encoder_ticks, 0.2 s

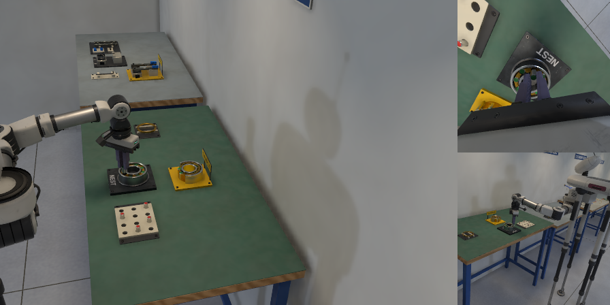R joints -104 90 83 96 89 97 138, 535 442 81, 0 0 -100, -77 64 0, 12. Torso joints 657. Base. Camera 445 -876 955, 29 80 -53, 95 -30 6
862,3072,2994,3144,3065,3149,3615,12,657,0,0,2048

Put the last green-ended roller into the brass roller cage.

861,3064,2995,3144,3072,3149,3617,9,653,0,0,2048
